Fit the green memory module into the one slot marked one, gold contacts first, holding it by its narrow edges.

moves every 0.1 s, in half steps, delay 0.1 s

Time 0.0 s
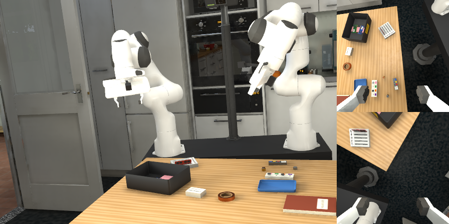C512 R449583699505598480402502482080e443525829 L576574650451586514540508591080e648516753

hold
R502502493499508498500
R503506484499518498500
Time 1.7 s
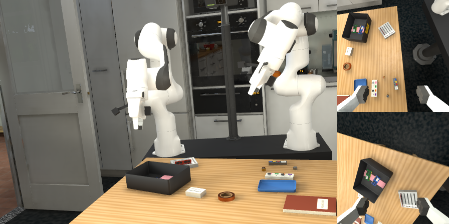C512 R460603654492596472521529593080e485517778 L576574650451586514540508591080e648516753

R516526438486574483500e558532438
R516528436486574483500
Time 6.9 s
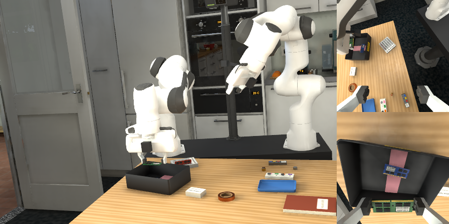C512 R476622619504599491594493467068e501548742 L553572653446581523556514582080e641521744

R529450566472458498500 L424494511498516513500
R529450566471458501500 L424494511498516513500
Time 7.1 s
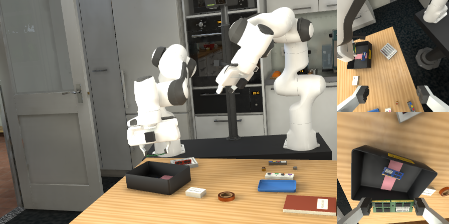C512 R479616626508598481598489485068e502536752 L545571655443578526560517578080e638524741

R529452566470456503500 L424494511498516513500
R529452566468458504500 L426494510498516513500
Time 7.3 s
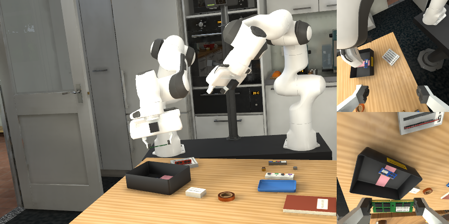C512 R482610634512595471599489503068e499527762 L536570656442576530565521573080e634527738

R531450566466460506500 L425494509498514513500
R529450566467460508500 L424494511498514513500
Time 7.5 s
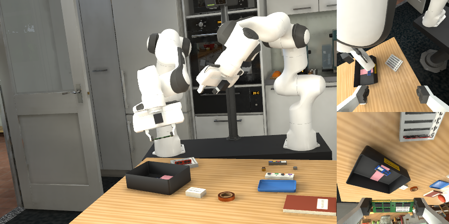C512 R485605641516591460598492521068e493520773 L528570657440573533568525569080e631530735

R528450564467460508500 L426498512498514513500
R528450563466462511500 L433510513497512511500
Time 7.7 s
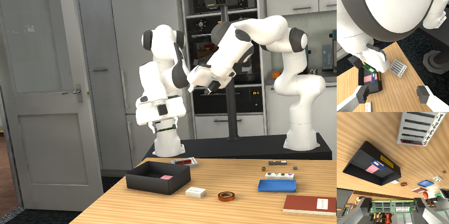C512 R488599649519585451593500536068e486515783 L519569659439571535571528565080e627534732

R530450564464464513500 L438520517499508509500
R528450563464466513500 L450528520500502506500
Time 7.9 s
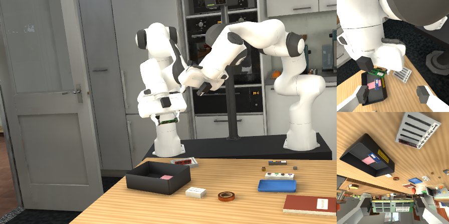C512 R492594656523579443587510549068e477513792 L512571660438569538573532561080e623538730

R526454557467470514500 L460532521
R519464542474478512500 L473526515501500502500
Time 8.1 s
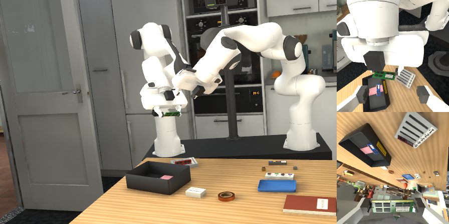C512 R495589663526572436579523557068e470513800 L507574663437568538572533561080e622539730

R512476526483486507500 L483518507
R505490511492494502500 L494508502
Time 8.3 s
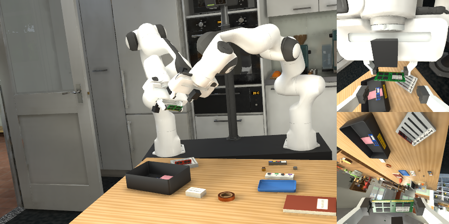C512 R497585667528567431573531560068e466513803 L504576664437568538572533561080e621540730

L499502503
hold
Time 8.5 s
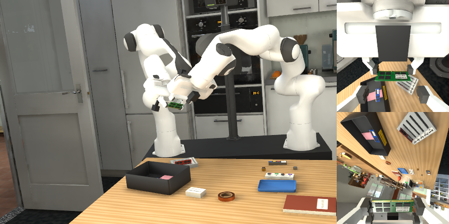C512 R497584668529566430572533561068e465513804 L503577665437567538572533561080e621540730

hold
R498498501 L500500500
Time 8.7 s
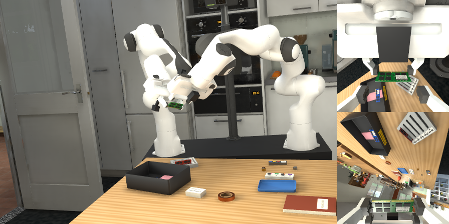C512 R497584668529566430572533561068e466513804 L503577664437567538572533561080e621540730

hold
R500500500 L497504503
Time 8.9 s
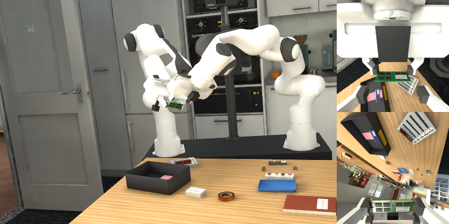C512 R497584668529566430572533561068e466513804 L503577664437567538572533561080e621540730

L492508507
L487514510500502500500
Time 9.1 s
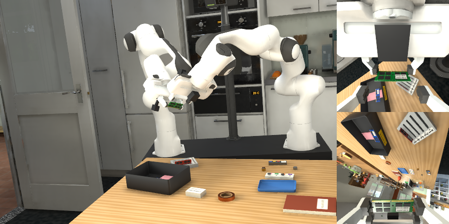C512 R497584668529566430572533561068e466513804 L503578665437567538572533561080e620540730

L483518512
L484518509
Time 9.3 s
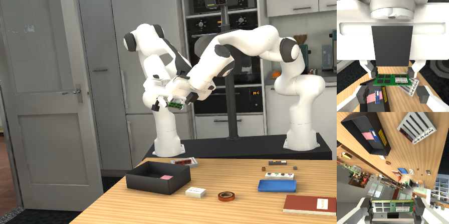C512 R497584668529566430572533561068e466513804 L501579666437567539573533560080e619541730

L490512507
L495506504
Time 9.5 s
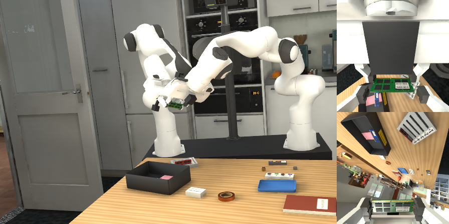C512 R497584668529566430572533561068e466513804 L500581667437567539573533560080e619541730

hold
L498500501
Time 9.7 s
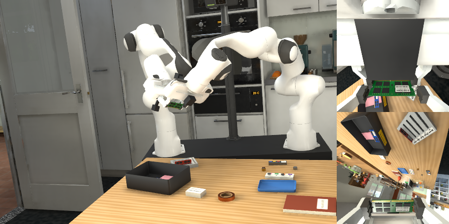C512 R497584668529566430572533561068e466513804 L499582667437567539573533560080e618541730

hold
hold
L500500500499500498476
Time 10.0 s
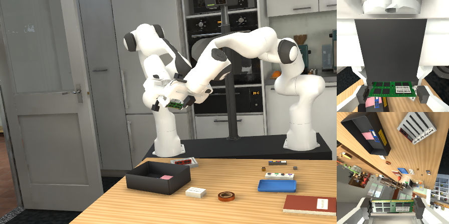C512 R497584668529566430572533561068e466513804 L499582667437567539573533560080e618541730

hold
hold
